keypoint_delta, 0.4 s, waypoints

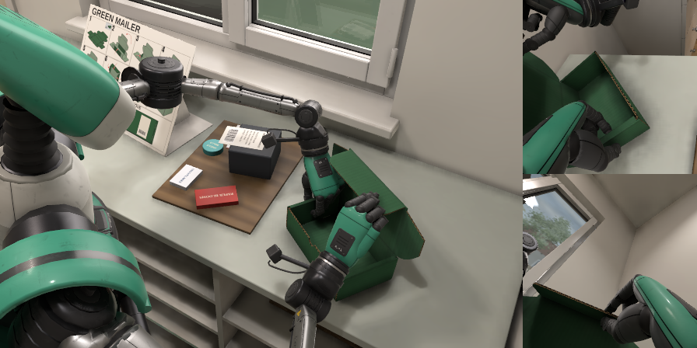R 215 640 652, 65 10 75, 11 -99 5, 0, tips 14 39 124, 16 55 126, 6 45 63, -10 43 56, -22 42 51. L 124 794 786, -7 99 13, -43 -15 89, 0, tips 17 -38 124, 17 -59 122, 6 -46 62, -10 -43 56, -22 -42 51. Base. Camera 1618, 1 66 75, 100 -1 0

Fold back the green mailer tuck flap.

R506469502496524497501516499t500492499i499508499m500499501r500499502l500499501 L500503501496499508503502493t500511500i500489502m500499502r500501502l500501502 B500500500
